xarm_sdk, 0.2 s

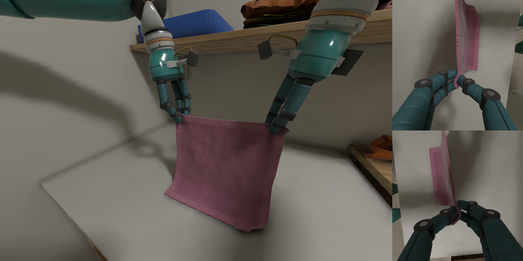R 477 3 979, 8 21 -98, 100 -5 7, 0, tips 0 -7 147, 12 6 147, -12 6 148. L 466 221 970, 6 -21 -98, -100 3 -6, 0, tips 0 6 147, 12 -7 148, -12 -7 148. Base. Head 26 24. Camera 191 40 1073, 82 40 -41, 43 -90 0
right.set_servo_cartesian([476.8, 2.8, 979.0, 175.9, -12.1, 88.0])
right.set_gripper_position(0)
right.move_thumb(0.0, -6.7, 146.6)
right.move_index(11.5, 6.1, 147.2)
right.move_middle(-11.5, 6.4, 148.2)
left.set_servo_cartesian([465.9, 221.4, 970.3, -176.3, -12.0, -92.5])
left.set_gripper_position(0)
left.move_thumb(0.0, 6.4, 147.1)
left.move_index(11.5, -7.2, 147.6)
left.move_middle(-11.5, -6.7, 148.1)
base.move(0.0, 0.0, 0.0)
head.move(25.8, 24.1)

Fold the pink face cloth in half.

right.set_servo_cartesian([493.8, 2.0, 976.5, 175.7, -12.2, 88.0])
right.set_gripper_position(3)
right.move_thumb(0.0, 6.0, 140.9)
right.move_index(11.5, -3.1, 143.1)
right.move_middle(-11.5, -5.2, 143.1)
left.set_servo_cartesian([482.7, 221.1, 968.3, -176.1, -11.9, -92.5])
left.move_thumb(0.0, -8.1, 140.5)
left.move_index(11.5, 3.8, 143.4)
left.move_middle(-11.5, 4.6, 143.2)
